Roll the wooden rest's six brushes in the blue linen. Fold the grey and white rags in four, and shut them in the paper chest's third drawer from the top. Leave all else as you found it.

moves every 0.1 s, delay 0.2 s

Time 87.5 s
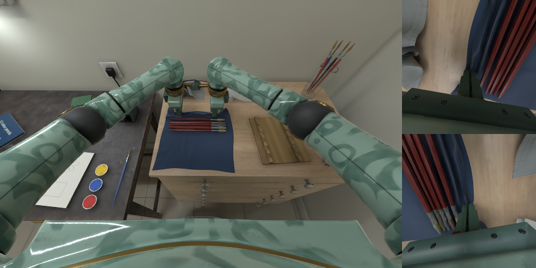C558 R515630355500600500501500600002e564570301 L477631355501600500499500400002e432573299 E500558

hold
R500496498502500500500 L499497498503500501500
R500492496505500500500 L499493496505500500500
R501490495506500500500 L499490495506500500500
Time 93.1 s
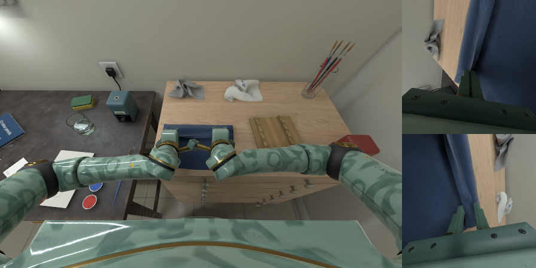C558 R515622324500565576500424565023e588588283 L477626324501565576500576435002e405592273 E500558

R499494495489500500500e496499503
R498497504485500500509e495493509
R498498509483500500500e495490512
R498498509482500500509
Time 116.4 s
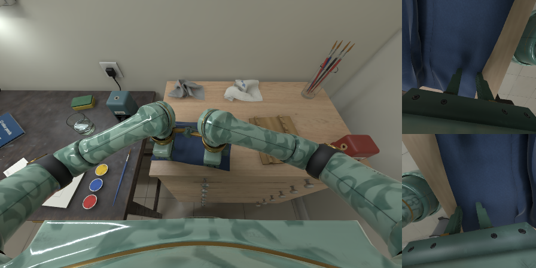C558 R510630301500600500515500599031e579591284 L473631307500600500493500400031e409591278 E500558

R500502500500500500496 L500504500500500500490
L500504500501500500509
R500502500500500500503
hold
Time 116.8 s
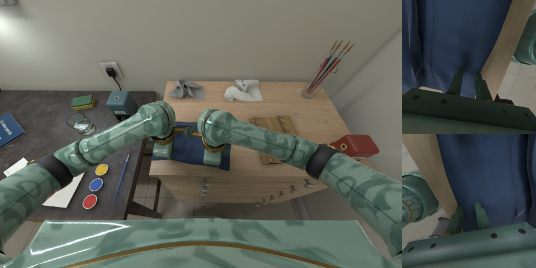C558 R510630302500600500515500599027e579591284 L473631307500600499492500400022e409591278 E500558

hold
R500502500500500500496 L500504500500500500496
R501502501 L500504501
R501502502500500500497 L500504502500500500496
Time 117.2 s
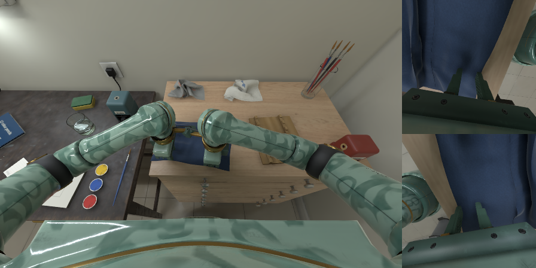C558 R510630302500600500515500599030e579591284 L473631307500600500492500400030e409591278 E500558

R501502503500500500494 L500503503501499500494
hold
R500502502500500500495 L499503503501500500494
R501502503
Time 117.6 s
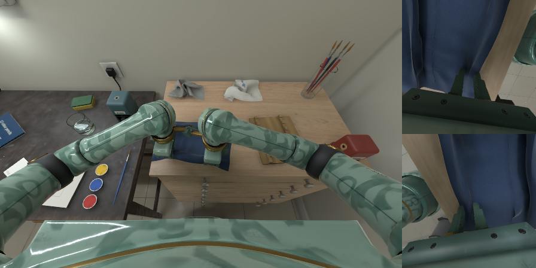C558 R510630302500600500514500599020e579591284 L473631308500600500493500400021e409591278 E500558

R501502503500500500496 L500503503500500501497
R501502503 L500503503
R501502503500500500497 L500503503501500500497
L499503503
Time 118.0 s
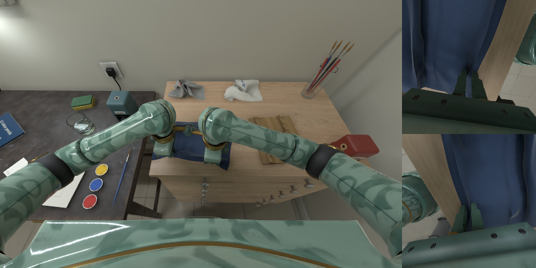C558 R511630303500600500514500599012e579591284 L473631309500600500492500400012e410591278 E500558

R500502502500500500497 L499503503500500500497
R500502503 L499503503
R501502503500500499505 L500502502500500500504
L500502502
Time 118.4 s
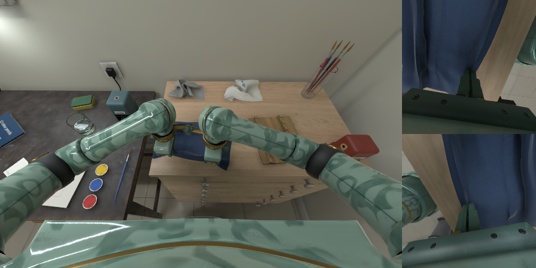C558 R510630304500600500514500599002e579591284 L473631309500600500492500400003e410591279 E500558

R500502500500500500500
R500502500500500500497
L499502501501500501497
R501501500
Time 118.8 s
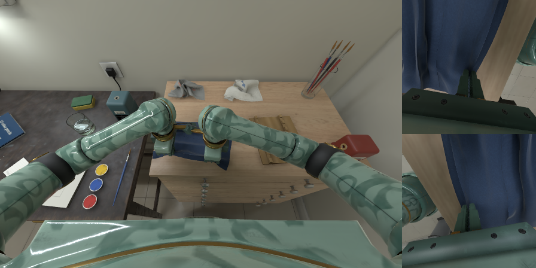C558 R511630304500600500514500599003e579591285 L473631310501600499492500400004e410591279 E500558

L500502500
hold
R500501500500500500504
L500502500500500500504
L500501500
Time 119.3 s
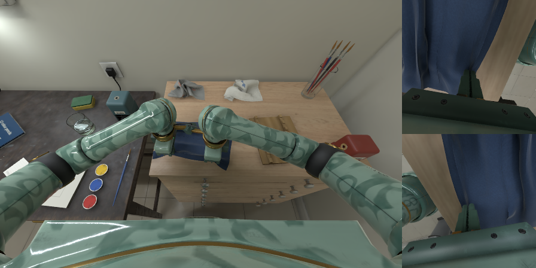C558 R511630304500600500514500599002e579590284 L473631310500600500492500400002e410591279 E500558

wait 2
R502499499500499500500 L501500497500499500500
R503498498500497500500e502502497 L503499494500498500500
R504497498500496500500 L504498493500498500500
R503496497500496500500 L504497492500498500500
R503496498500496500500 L504496492500498500500
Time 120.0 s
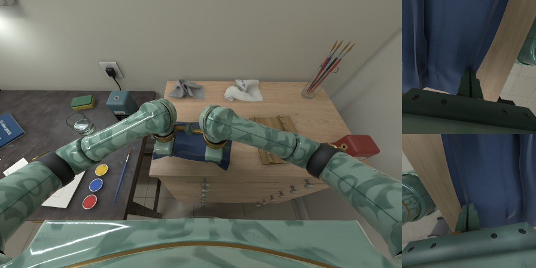C558 R511630304500600500512500599002e579591284 L474631308500600500494500400002e410591279 E500558

R503497498500496500500 L504497492500498500500
R504497497500496500500 L504497493500498500500
R504496497500496500500 L504497493500498500500
R503496497500496500500 L504497492
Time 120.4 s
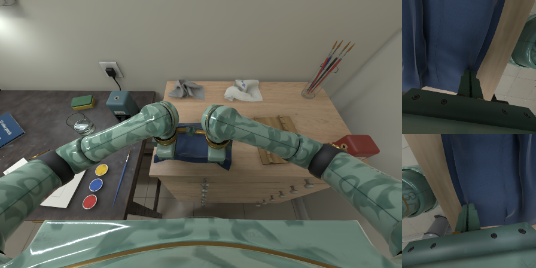C558 R513628303500600500507500600002e581590284 L475629306500600500497500400002e410590279 E500558

R503497498500497500500 L504497493500498500500
R502498498500498500500 L502498495
L501499498
hold
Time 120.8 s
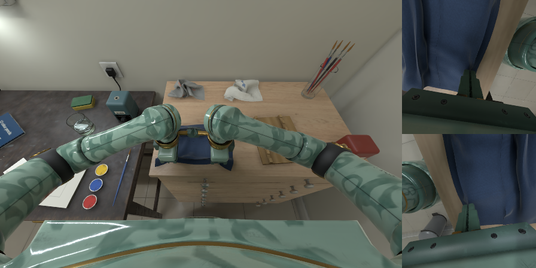C558 R514627302500600500501500600002e582589284 L477628303500600500499500400002e410589280 E500558

hold
R500494503501500500500 L500495502
R499488505 L501490504501500500500e501497504
R499486506502500500500 L501488505502500500500
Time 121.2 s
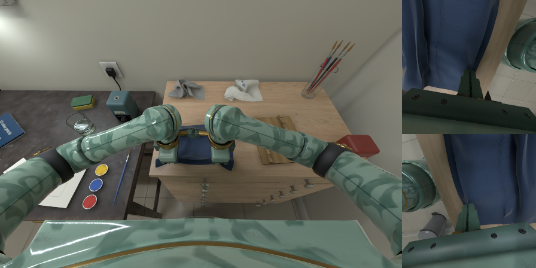C558 R514627302500600500501500600002e582589284 L477628302500600500500500400002e410589281 E500558

R499486506502500500500 L501489504502500500500
R499486506502500500500 L500489505502500500500
R499486506502500500500 L500489505502500500500
R499486506 L501488505502500500500
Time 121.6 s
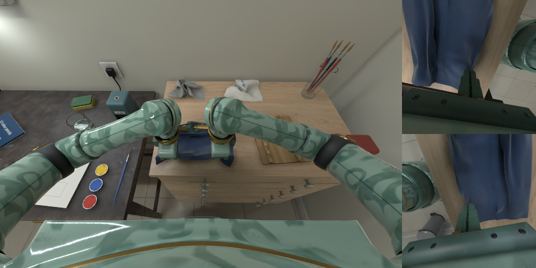C558 R514621305500600503501497600002e582585288 L478623304500600502500502400002e411587283 E500558

R500486506501500500500 L501489505502500500500
R500487508e498493506 L501489507
R500489510501500500500 L500490508
R500490511 L500491509
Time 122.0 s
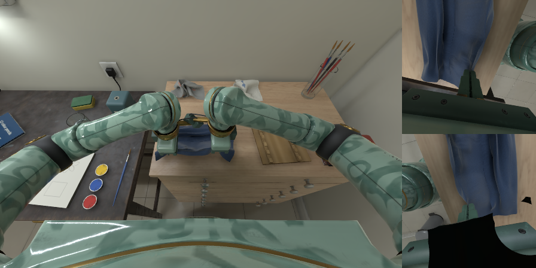C558 R514615307500600505501495600002e582580292 L478619307500600505500505400002e411583286 E500558

R500490512 L500492510
R500490512 L500491510
R500490512 L500491510
R499489511 L500491510
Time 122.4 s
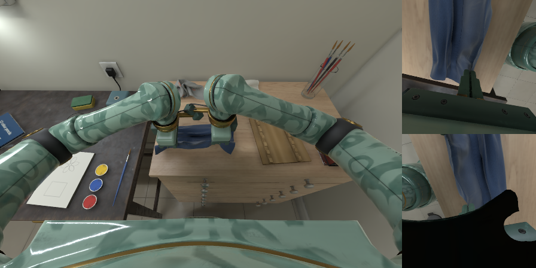C558 R514611312500600505501495600002e582577294 L478615311500600505499505400002e411580289 E500558

R499489511 L500492510
R500492513 L500493511500500500500e504498503
R501496515499500500500 L500496512499500500500
R500497515498500500500e498491505 L500498512498500500500
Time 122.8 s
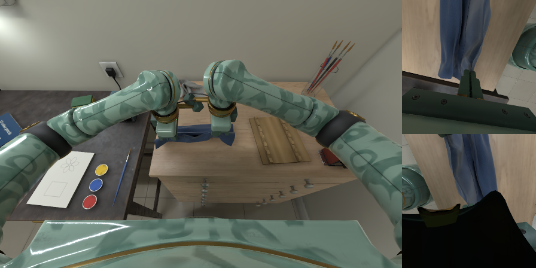C558 R513607317500600505501495600002e581574297 L478612315500600505500505400002e412577291 E500558

R500497515498500500500e498490506 L500497512
R500497515 L500497512499500500500
R500497514499500500500 L500497513499500500500
R500496515499500500500 L500497513498500500500
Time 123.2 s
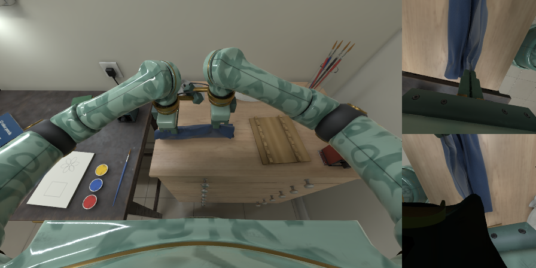C558 R514606324500600502501498600002e579570298 L478611320500600503499503400002e414576293 E500558

R500497515498500500500 L500498512
R500500515498500500500 L500500512498500500500
R500503514498500500500 L500502512498500500500
R500505514498500500500 L500504512497500500500e505496504
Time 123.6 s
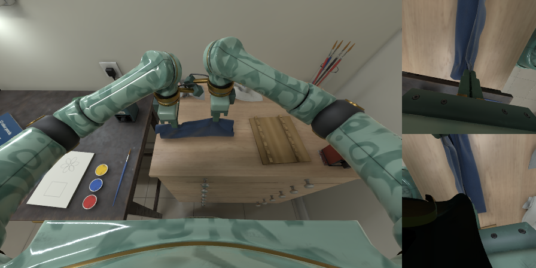C558 R514604330500600500501500600002e577569300 L478610326500600500499500400002e416575295 E500558

R500505514497500500500 L500504512497500500500e505495505
R500505514497500500500 L500503513498500500500e506497504
R500505514498500500500 L500504512498500500500
R500505514498500500500 L500504512498500500500
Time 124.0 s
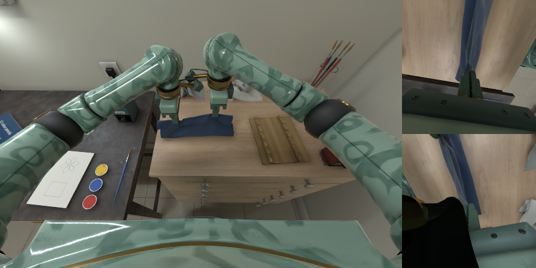C558 R514606336500600495501505600002e573569301 L478611331500600495499495400002e418573296 E500558

R500505514498500500500 L501504511497500500500
R500506513498500500500e487503499 L500505511
R500508511498500500500 L500506509498500500500
R500510509498500500500 L500508508498499500500
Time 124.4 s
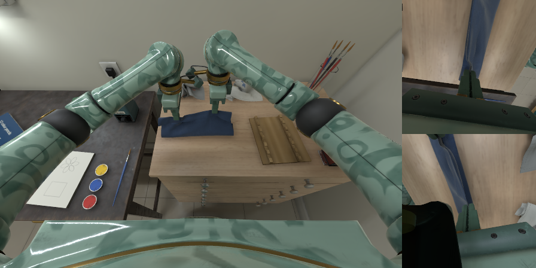C558 R514609342500600491501509600002e568569301 L478613336500600491499491400002e422573298 E500558

R500509509498500500500 L500508507498500500500
R500509510 L500508508498500500500
R500509509498500501500 L500507508498500500500
R500510506 L500507505
